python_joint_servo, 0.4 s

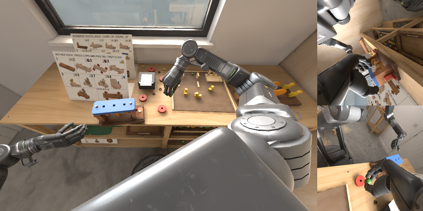R joints 46 61 -41 103 108 -91 -73, 368 -273 155, 1 0 -100, -30 95 0, 12, tips 15 33 124, 24 61 125, 6 60 125, -10 43 56, -22 42 51. L joints 9 55 -17 99 126 -66 -167, 415 221 114, 70 -65 -31, 70 71 10, 59, tips 15 -10 124, 22 -84 125, 4 -84 125, -12 -85 122, -27 -86 109. Torso joints 323. Base. Head -27 55. Camera 64 -33 602, 49 -26 -83, -46 -89 1
right.servo_j([0.809, 1.069, -0.714, 1.791, 1.881, -1.591, -1.271])
right.gripper.move(0.012)
right.move_thumb(0.015, 0.033, 0.124)
right.move_index(0.024, 0.061, 0.125)
right.move_middle(0.006, 0.060, 0.125)
right.move_ring(-0.010, 0.043, 0.056)
right.move_little(-0.022, 0.042, 0.051)
left.servo_j([0.154, 0.965, -0.296, 1.726, 2.199, -1.147, -2.911])
left.gripper.move(0.059)
left.move_thumb(0.015, -0.010, 0.124)
left.move_index(0.022, -0.084, 0.125)
left.move_middle(0.004, -0.084, 0.125)
left.move_ring(-0.012, -0.085, 0.122)
left.move_little(-0.027, -0.086, 0.109)
torso.move(0.323)
base.move(0.000, 0.000, 0.000)
head.move(-0.475, 0.968)

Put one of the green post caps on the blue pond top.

right.servo_j([0.963, 0.794, -0.791, 1.765, 1.780, -1.622, -1.068])
right.gripper.move(0.001)
right.move_thumb(0.016, 0.042, 0.121)
right.move_index(0.023, 0.056, 0.124)
right.move_middle(0.006, 0.055, 0.123)
left.move_thumb(0.015, -0.010, 0.125)
left.move_index(0.021, -0.084, 0.125)
head.move(-0.476, 0.967)
